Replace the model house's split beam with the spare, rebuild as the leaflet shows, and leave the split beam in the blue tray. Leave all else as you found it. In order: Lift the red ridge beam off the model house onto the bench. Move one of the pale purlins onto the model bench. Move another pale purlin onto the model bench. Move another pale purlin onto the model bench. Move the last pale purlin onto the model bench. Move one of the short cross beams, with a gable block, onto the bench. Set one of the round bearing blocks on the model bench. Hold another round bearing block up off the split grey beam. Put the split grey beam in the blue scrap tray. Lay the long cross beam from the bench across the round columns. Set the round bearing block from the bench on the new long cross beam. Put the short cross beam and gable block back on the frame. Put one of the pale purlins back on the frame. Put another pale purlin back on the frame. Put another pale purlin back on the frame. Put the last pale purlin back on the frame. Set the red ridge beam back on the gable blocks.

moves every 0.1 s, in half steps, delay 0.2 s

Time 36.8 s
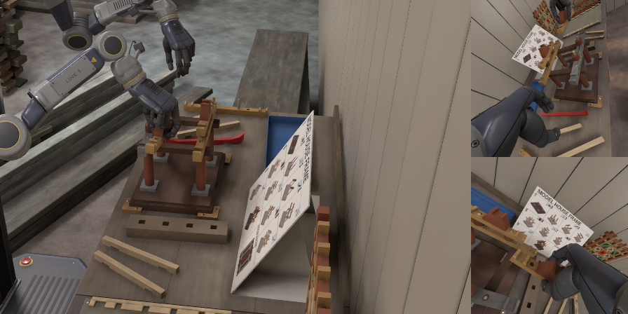C532 R463692582500600500596500471017t515531624i524563625m506563625r490543556l478542551e380677551 L459695689500600500441499581038t515480624i523427625m506427625r490460566l478461560e383684730

R525512398499514499500e483492480 L481486393500498500500
R528520404500514500500e488492484 L481492393499496499500
R530534411500512500500e494496489 L479494392
R533548419499512499500e497498494 L481494393499498501500
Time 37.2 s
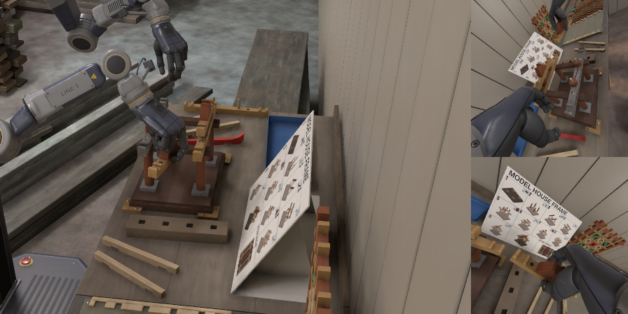C532 R469696560499600500592501462017t515531623i524563625m506563625r490543556l478542551e376675547 L455692665500600501439500579038t515480624i523427625m506427625r490460566l478460560e389684725

R535562432500512497500e501500501 L483494400500498500500
R536576446500512497500e507502507 L485504419499498499500
R535586459499512499500 L488526448
R535590470499512499500 L493542478500498500500
